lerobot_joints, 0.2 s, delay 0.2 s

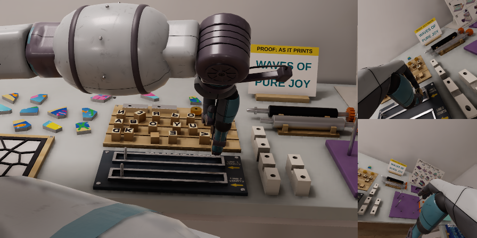R joints 128 63 -62 101 -105 89 -146, 774 -385 313, 0 0 -100, 100 0 0, 119, tips 21 -14 152, 30 130 154, 6 130 155. L joints 120 19 -82 98 47 -103 97, 802 -60 61, 1 0 -100, -90 -43 0, 5, tips 21 -40 153, 24 -77 154, 9 -55 79. Torso joints 280. Camera 26 -273 502, 84 32 -45, 37 -93 5
{"right_j1.pos": 128.4, "right_j2.pos": 63.2, "right_j3.pos": -61.8, "right_j4.pos": 100.9, "right_j5.pos": -105.3, "right_j6.pos": 89.4, "right_j7.pos": -146.0, "right_grip.pos": 100, "right_thumb_x.pos": 21.3, "right_thumb_y.pos": -13.5, "right_thumb_z.pos": 151.9, "right_index_x.pos": 30.0, "right_index_y.pos": 129.6, "right_index_z.pos": 153.6, "right_middle_x.pos": 5.7, "right_middle_y.pos": 130.2, "right_middle_z.pos": 154.5, "left_j1.pos": 119.5, "left_j2.pos": 18.9, "left_j3.pos": -82.4, "left_j4.pos": 97.6, "left_j5.pos": 47.2, "left_j6.pos": -102.6, "left_j7.pos": 97.2, "left_grip.pos": 5, "left_thumb_x.pos": 21.3, "left_thumb_y.pos": -40.2, "left_thumb_z.pos": 153.2, "left_index_x.pos": 23.7, "left_index_y.pos": -77.2, "left_index_z.pos": 154.5, "left_middle_x.pos": 8.8, "left_middle_y.pos": -54.9, "left_middle_z.pos": 78.9, "t1.pos": 280.4}

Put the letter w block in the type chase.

{"right_j1.pos": 128.4, "right_j2.pos": 63.2, "right_j3.pos": -61.8, "right_j4.pos": 100.9, "right_j5.pos": -105.3, "right_j6.pos": 89.4, "right_j7.pos": -146.0, "right_grip.pos": 100, "right_thumb_x.pos": 21.2, "right_thumb_y.pos": -13.5, "right_thumb_z.pos": 151.9, "right_index_x.pos": 30.0, "right_index_y.pos": 129.5, "right_index_z.pos": 153.6, "right_middle_x.pos": 5.7, "right_middle_y.pos": 130.2, "right_middle_z.pos": 154.5, "left_j1.pos": 118.7, "left_j2.pos": 18.7, "left_j3.pos": -82.7, "left_j4.pos": 97.2, "left_j5.pos": 46.8, "left_j6.pos": -102.3, "left_j7.pos": 97.1, "left_grip.pos": 0, "left_thumb_x.pos": 22.8, "left_thumb_y.pos": -52.4, "left_thumb_z.pos": 149.9, "left_index_x.pos": 25.3, "left_index_y.pos": -66.1, "left_index_z.pos": 151.2, "left_middle_x.pos": 8.8, "left_middle_y.pos": -54.9, "left_middle_z.pos": 78.8, "t1.pos": 280.4}
